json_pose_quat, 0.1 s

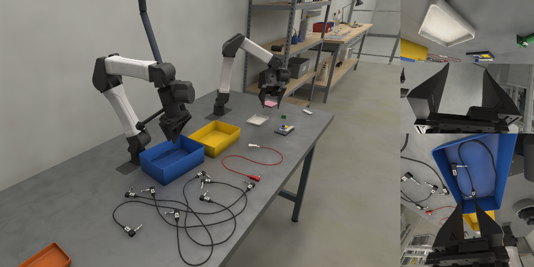R 226 -264 995, 6 22 -97, -99 13 -3, 27. L 334 390 933, 44 -65 -62, 81 59 -4, 75. Camera 826 -844 1474, -55 69 -48, 79 62 -1
{"right": {"position": [0.226, -0.264, 0.995], "rotation": [0.099, -0.658, 0.744, 0.064], "gripper": 0.027}, "left": {"position": [0.334, 0.390, 0.933], "rotation": [0.380, 0.400, 0.807, -0.212], "gripper": 0.075}}

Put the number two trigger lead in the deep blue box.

{"right": {"position": [0.242, -0.276, 0.997], "rotation": [0.063, -0.568, 0.819, 0.055]}, "left": {"position": [0.334, 0.391, 0.933], "rotation": [0.380, 0.399, 0.807, -0.212]}}
